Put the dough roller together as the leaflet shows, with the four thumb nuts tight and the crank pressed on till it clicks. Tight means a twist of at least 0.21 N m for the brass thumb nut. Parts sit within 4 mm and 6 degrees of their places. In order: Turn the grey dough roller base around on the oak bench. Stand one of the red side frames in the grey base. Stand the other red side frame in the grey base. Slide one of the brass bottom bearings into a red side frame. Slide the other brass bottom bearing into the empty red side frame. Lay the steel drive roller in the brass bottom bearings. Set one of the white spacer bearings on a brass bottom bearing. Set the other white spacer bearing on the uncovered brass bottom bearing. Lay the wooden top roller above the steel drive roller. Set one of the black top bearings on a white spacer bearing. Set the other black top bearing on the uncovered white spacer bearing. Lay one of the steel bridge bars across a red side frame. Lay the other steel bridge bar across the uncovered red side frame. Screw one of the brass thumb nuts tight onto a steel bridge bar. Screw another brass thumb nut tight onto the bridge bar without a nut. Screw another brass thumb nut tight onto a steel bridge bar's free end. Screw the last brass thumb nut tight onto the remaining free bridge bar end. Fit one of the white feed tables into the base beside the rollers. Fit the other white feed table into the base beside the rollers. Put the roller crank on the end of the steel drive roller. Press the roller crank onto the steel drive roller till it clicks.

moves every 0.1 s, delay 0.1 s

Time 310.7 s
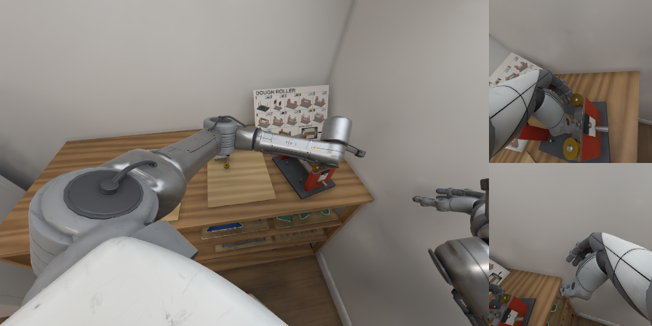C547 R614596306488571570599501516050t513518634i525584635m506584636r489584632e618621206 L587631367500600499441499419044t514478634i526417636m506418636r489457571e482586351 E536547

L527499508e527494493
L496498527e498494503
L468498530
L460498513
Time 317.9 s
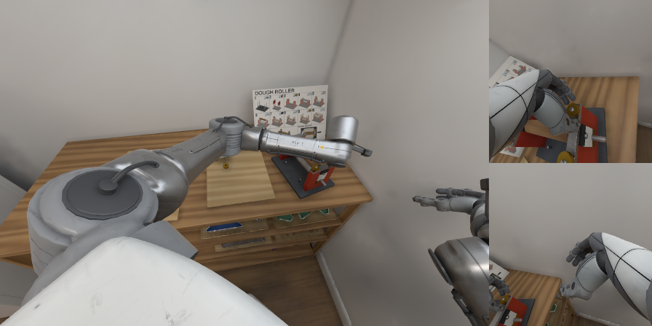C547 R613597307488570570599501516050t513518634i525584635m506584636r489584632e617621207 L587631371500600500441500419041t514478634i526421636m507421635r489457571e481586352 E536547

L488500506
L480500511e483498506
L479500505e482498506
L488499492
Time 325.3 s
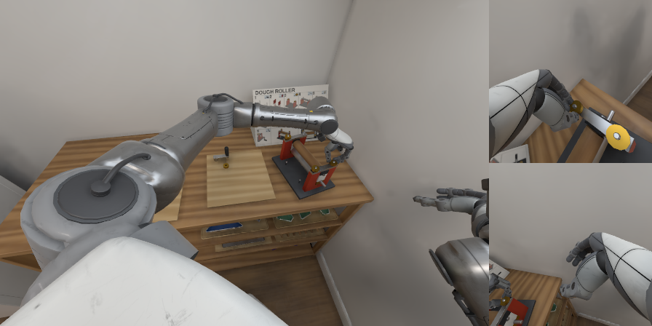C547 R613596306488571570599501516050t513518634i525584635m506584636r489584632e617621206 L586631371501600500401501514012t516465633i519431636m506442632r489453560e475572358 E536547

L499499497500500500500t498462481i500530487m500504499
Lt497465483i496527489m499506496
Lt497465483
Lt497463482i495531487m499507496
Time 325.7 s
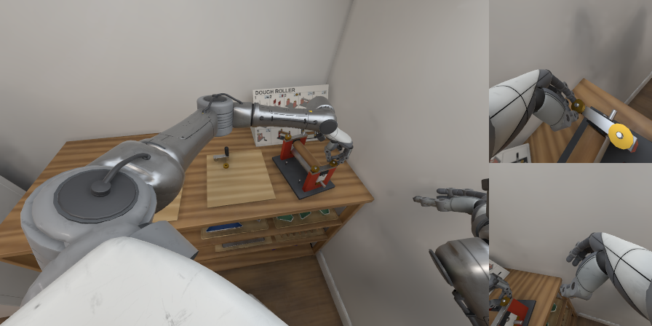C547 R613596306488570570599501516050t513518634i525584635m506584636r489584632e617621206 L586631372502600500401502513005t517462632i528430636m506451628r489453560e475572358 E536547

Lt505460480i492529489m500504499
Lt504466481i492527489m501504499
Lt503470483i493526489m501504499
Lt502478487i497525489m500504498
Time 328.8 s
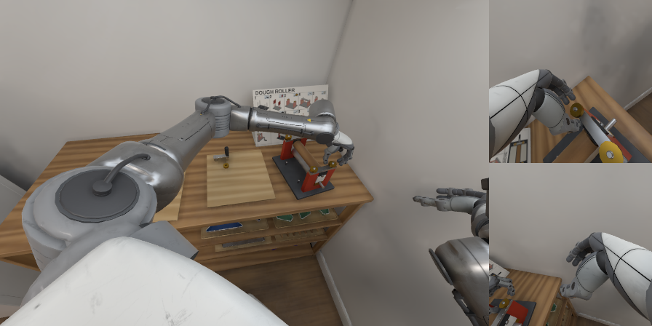C547 R613596306488570570599501516050t513518634i525584635m506584636r489584632e617621206 L586631369500600500400500491041t514478634i526421635m507421635r489457572e473574358 E536547

L498499493500483500500
L498499495500485501500
L498498496500489501500
L499499497500494500500
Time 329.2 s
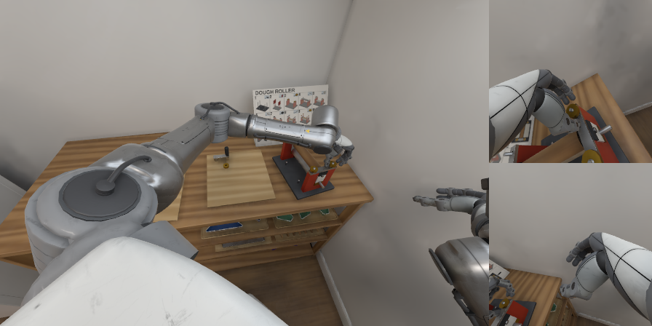C547 R614596307488570570599501516050t513518634i525584635m506584636r489584632e617621207 L585630367499600499406499466041t514478634i526421635m507421635r489457572e472578357 E536547

hold
hold
hold
L498500501501500500500t500497500i500503500m500503500
L497501502t501496500i500505500m500504500
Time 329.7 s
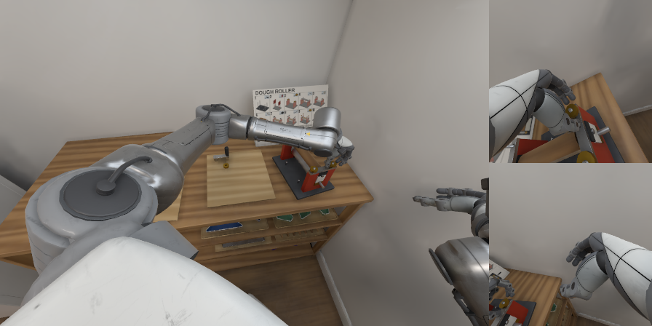C547 R614596307488570570599501516050t513518634i525584635m506584636r489584632e617621206 L585631366499600499407499463041t514478634i526421635m507421635r489457572e472579357 E536547

Lt501496500m500504500
Lt501496500i500505500m500504500
Lt501496500i500505500m500504500
Lt501496500i500505500m500504500
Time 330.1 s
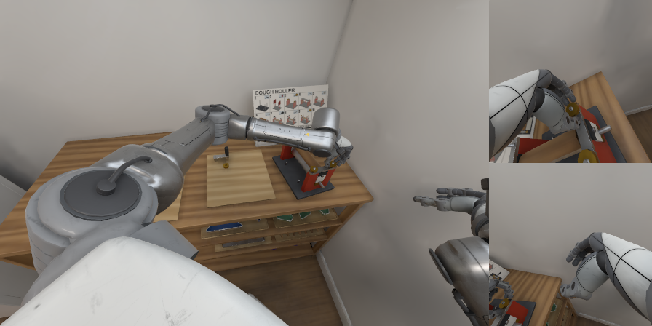C547 R614596307488570570599501516050t513518634i525584635m506584636r489584632e617621206 L585631367499600500407499463031t515474634i526426635m507426635r489457572e472579357 E536547

Lt501496500i500505500m500504500
Lt501496500i499500500m500505500
L499500499t500499500i500501500m500501500
Lt501483495i499509497m500507497r500500498
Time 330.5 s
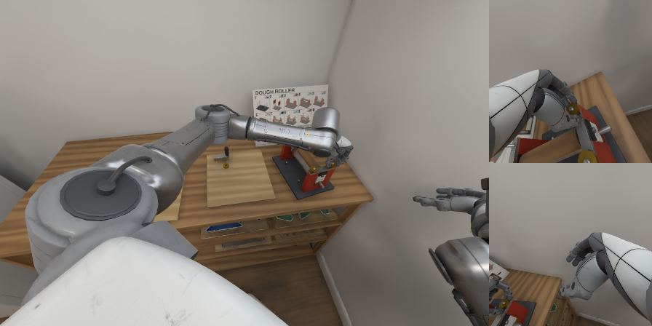C547 R613596307488570570599501516050t513518634i525584635m506584636r489584632e617621206 L585631367499600500407499463024t515470634i525429636m507430636r489457572e472579357 E536547

Lt503470489i498517495m499513494r500500497
Lt502473490i498514495r500500497
Lt503470488i497516494m500514494r500500497
Lt503469487i497517494m500514494r500500497
L499499499500505499500t504465484i497520493m500516493r500500497
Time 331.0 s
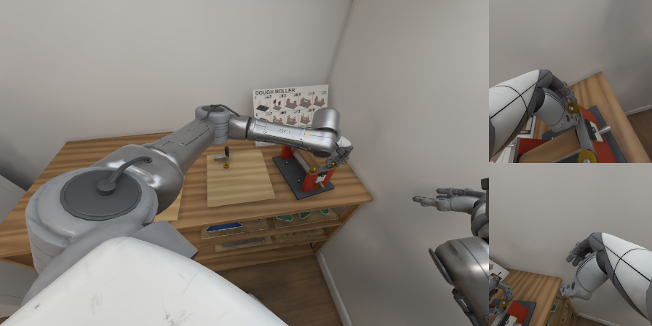C547 R614596307488570570599501516050t513518634i525584635m506584636r489584632e617621206 L585631367499600500407499463020t516468634i526431635m506431635r489457568e472579357 E536547

L499499499500510499500t504461481i497522491m499518491r500500497
L499499499500513500500t504462482i496521492m499517492r500499497
L499499499500514500500t504462482i496522492m499518492r500499497e503489503
L500499499500514500500t504461481i496523491m500519491r500499497
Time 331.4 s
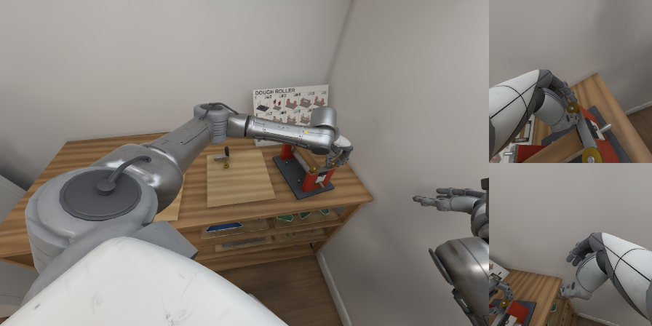C547 R614596307488570570599501516050t513518634i525584635m506584636r489584632e617621206 L585631367500600500403500474019t516466633i526431635m506432634r489456564e471578357 E536547

L499499499500514500500t504461480m500518491r500499498
L500498499500514500500t504461480
L500498498500514500500t504461481r500498499
L500498498500515500500t504461481
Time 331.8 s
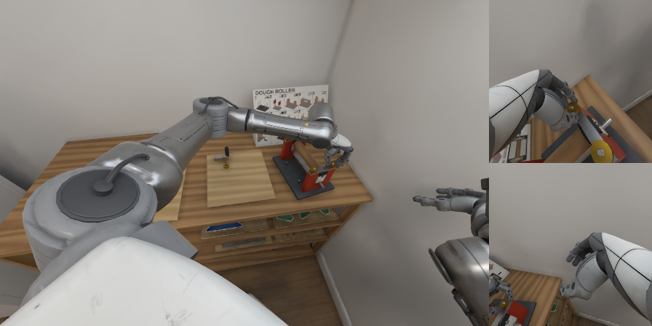C547 R614596306488570570599501516050t513518634i525584635m506584636r489584632e617621206 L585631367500600500400500493017t516466633i527432635m505432634r489455561e471574358 E536547

L500498498500514500500t504462481
L500498498500510500500t504462481
Lt504461481i495523491
Lt504461481i495524490
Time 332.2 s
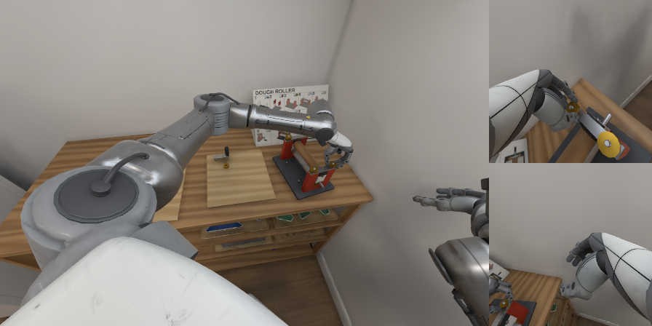C547 R614596306488570570599501516050t513518634i525584635m506584636r489584632e617621206 L584631367500600500400500509017t516466633i527431635m504433634r489453560e473571359 E536547

Lt503462481
Lt502470487i495518493m501513494
L500499497t500489497i497506498m501505498
Lt500501500i499499500m500499500
L500500498
Li500499500m500499500
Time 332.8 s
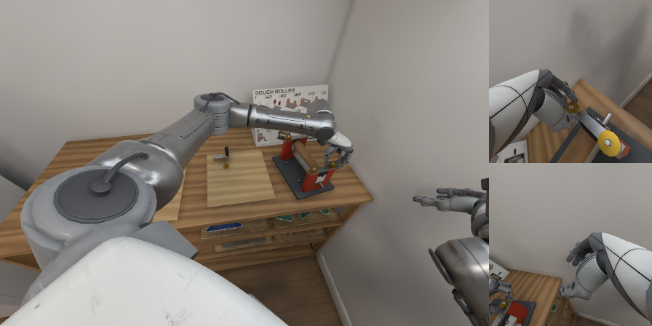C547 R614596306488570570599501516050t513518634i525584635m506584636r489584632e617621206 L584631367500600500401500510021t515468634i528430635m504431634r489453560e473571359 E536547

Lt500499500
L499499498t500501500i500497500m500498500
L499493498t499506500i500494500m501493500r500501503
L498487499500499500500t498510500i499492500m501488500r500501506
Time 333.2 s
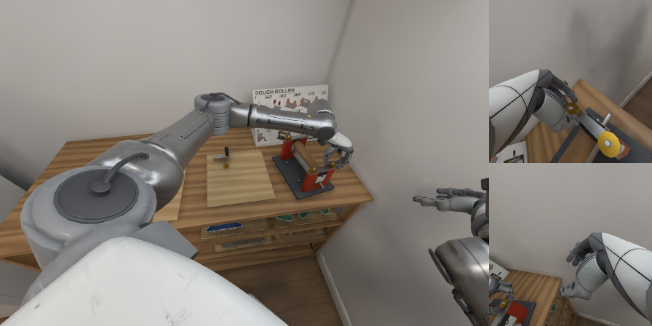C547 R614596306488570570599501516050t513518634i525584635m506584636r489584632e617621206 L584631367500600500401500511028t515471634i528427635m504427635r489454561e473571359 E536547

L493483498500496500500i498494500m502491500r500501506
L487484495500491500500t499503500m502497500r500501506
L479489492500486500500m502502500r500502505e479496504
L474494491500483500500m501502501
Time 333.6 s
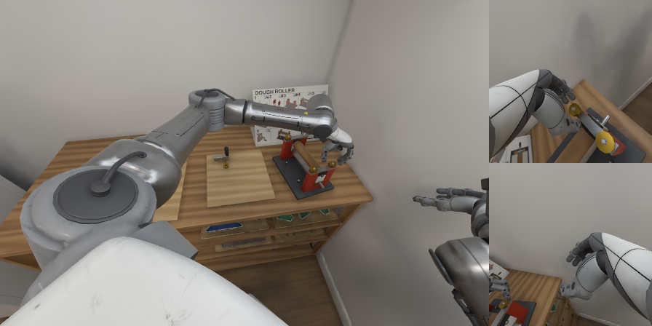C547 R613596306488570570599501516050t513518634i525584635m506584636r489584632e617621206 L581625366500600500400500502042t514478634i526421635m506419635r489455568e469569360 E536547

L471497490500481500500r500501502
L471499490500481500500
L474501491500482500500
L478504492500485500500
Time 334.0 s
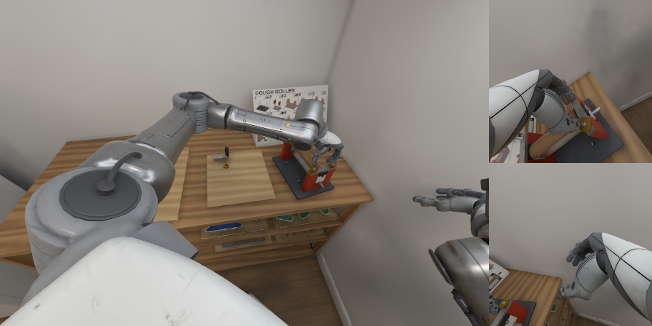C547 R614596307488570570599501516050t513518634i525584635m506584636r489584632e617621206 L570624362500600501403500476041t514478634i526421635m507421636r490457571e458571361 E536547

L484508494500490501500
L491512495500494501500
L496513497
L498512498
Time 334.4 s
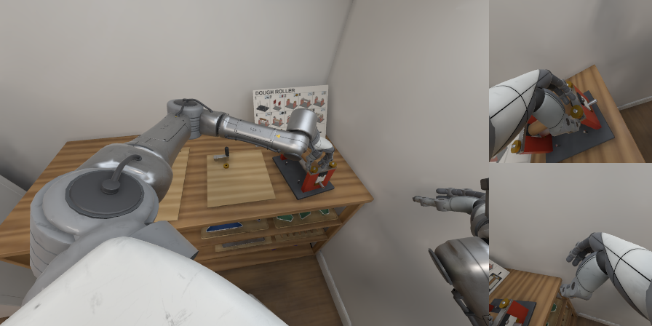C547 R614596307488570570599501516050t513518634i525584635m506584636r489584632e617621206 L565629360500600501407500463041t514478634i526421635m507421636r490457571e452576359 E536547

L499506499500500500500
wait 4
L500499499
hold
L500499499
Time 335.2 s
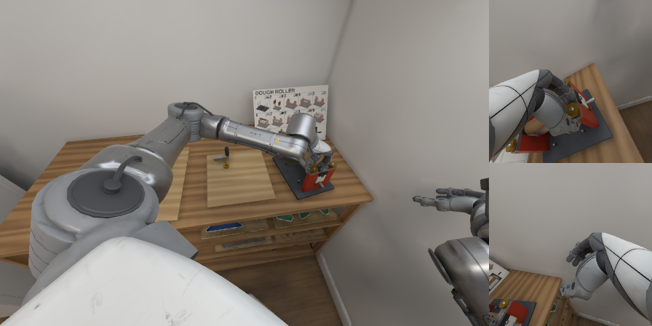C547 R614596307488570570599501516050t513518634i525584635m506584636r489584632e617621206 L565631360499600500407500463041t514478634i526421635m507421636r490457571e452578359 E536547

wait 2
L500500499i500502500m500502500
L500501499499500499500t501496501i500505500m500506500
Li500505500
Lt501496500i500505500m500506500
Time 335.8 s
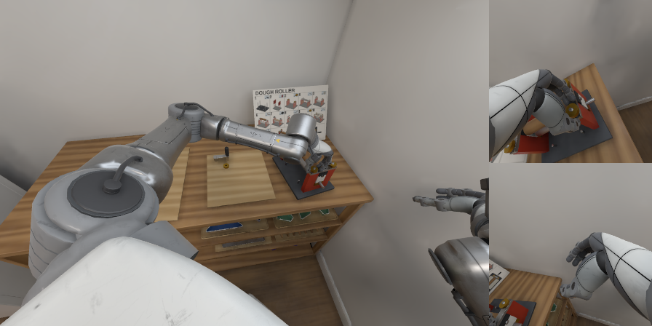C547 R614596307488570570599501516050t513518634i525584635m506584636r489584632e617621206 L565631360500600500407500463035t514476634i526424635m507425636r490457571e452578359 E536547

Lt501495500i500505500m500506500
Lt501495500i500505500m500506500
Lt501496500i500505500m500506500
L499500499t500501500i500505500m500501500
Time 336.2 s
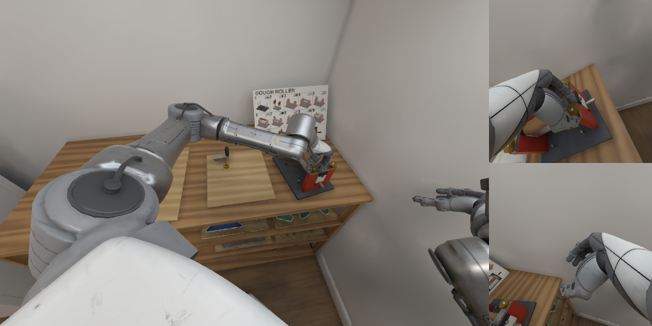C547 R614596307488570570599501516050t513518634i525584635m506584636r489584632e617621206 L565631360500600500407500463025t515472635i526430635m507431636r490457571e452579359 E536547

Li500505500m500500499
Lt501489498i499504499m500506498
Lt503472491i498512495m499515494r500500497
Lt505458482i496520492m499522490
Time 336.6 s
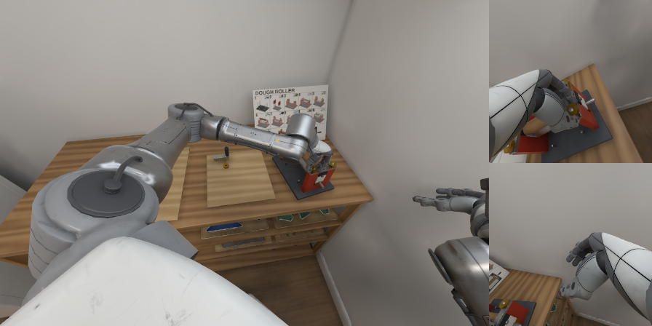C547 R614596307488570570599501516050t513518634i525584635m506584636r489584632e617621206 L565631360500600500407500463022t515471635i526433636m507432636r490457571e452579359 E536547

Lt506455478i496522490m499523488r500500497
L499499499500501500500t505456479m498523488r500500497
L499499497500505500500t505457479r500500497
L499499496500511500500t506456479r500500497
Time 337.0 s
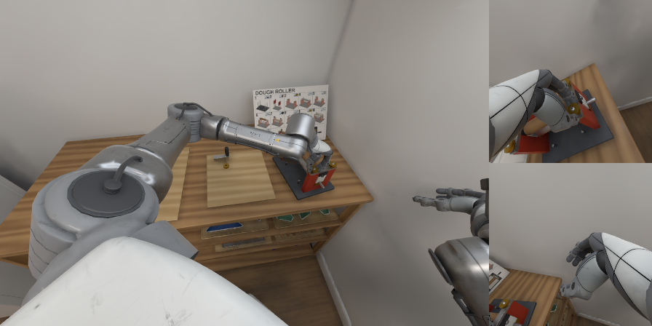C547 R614596306488571570599501516050t513518634i525584635m506584636r489584632e617621206 L565632360500600500406500465019t515469634i526433635m511433635r490457566e451578358 E536547

L499499496500514500500t506457479r500499497
L499499497500514500500t505457479r500499497
L499499496500514500500t505458479r500499497
L499499496500515500500t505458479i496524490
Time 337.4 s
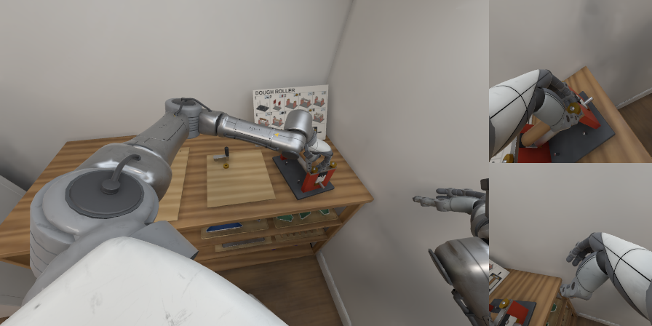C547 R613596306488571570599501516050t513518634i525584635m506584636r489584632e617621206 L565632361500600500402500480019t516468634i525432635m510433635r490456563e451575359 E536547

L499499496499515500500t505458479r500499498
L499499496499515500500t505458480
L499499495500515500500t505458480r499498499e505487503
L499499495500514500500t505458479e507487503
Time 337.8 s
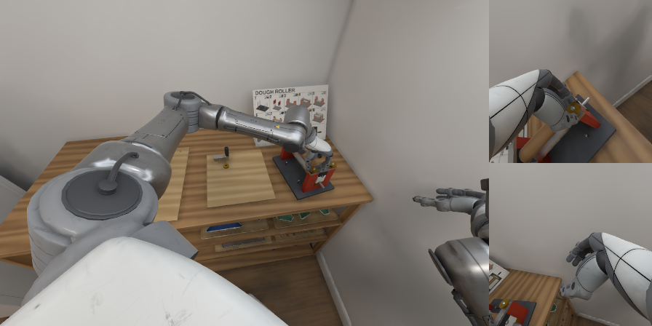C547 R613596306488571570599501516050t513518634i525584635m506584636r489584632e617621206 L564631361500600500400500502019t515468634i523431635m509434635r489454560e451569360 E536547

L499499495500510500500t505458479i499526489m497521489
Lt505458479
Lt505458479
Lt505458479i496524491m495517491
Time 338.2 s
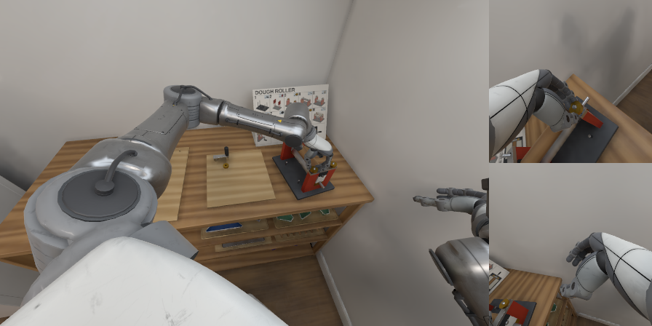C547 R613596306488571570599501516050t513518634i525584635m506584636r489584632e617620205 L564631361501600500400501509015t516467633i526431635m510439633r489453560e452567360 E536547

Lt504467487i497518494m496512494
Lt501489497i499507498m501502499
L499501491t500502500i500502499m504490504
L500501490499501501500i500503499m503489505
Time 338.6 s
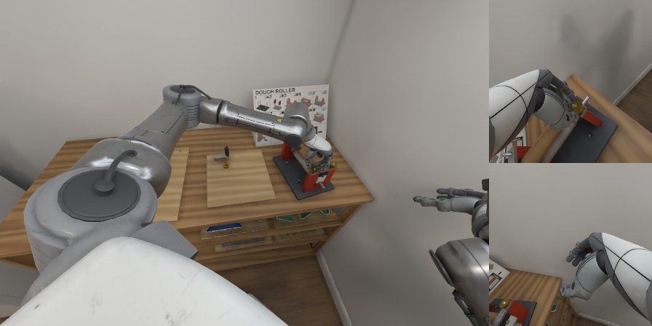C547 R613596306488571570599501516050t513518634i525584635m506584636r489584632e617620205 L564631362501600500400501510010t516465633i527427636m506449628r489453560e452567360 E536547

L500500489t499503500i499503499m503489505
L500493489t500503500i499503499m503488506
L499486489500500500500t499504500i499501499m503485506
L493480491500495500500t499506500i499499499m505476506r500501503
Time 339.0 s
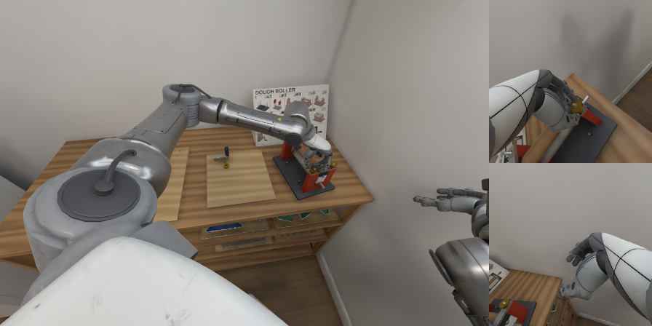C547 R613596306488571570599501516050t513518634i525584635m506584636r489584632e617620205 L564630361500600500400500509017t515469633i527424636m507446630r489453560e452566360 E536547

L486476494500488499500t499508501i498496499m504469505r501503507
L474483504500480500500t499507501i499494500m500479503r501503507
L468494512499475500500i499497500m497496501r500502507
L464501517499472500500m497504500
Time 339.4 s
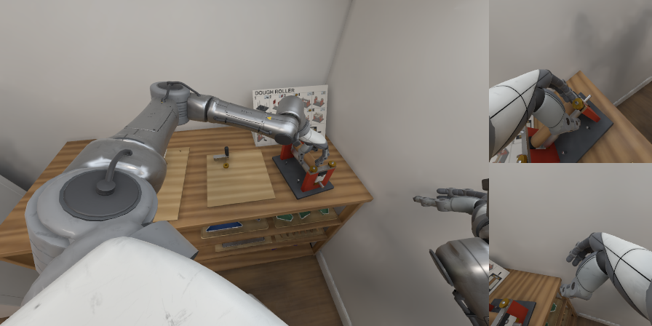C547 R614596307488570570599501516050t513518634i525584635m506584636r489584632e617621207 L555623364500600500401500484044t514478634i525419635m509416636r489457568e441565362 E536547

L462504516500471500500i500502500r500500503
L463503514500470500500
L464503511500470501500t500499500m499501500
L467503510500470501500
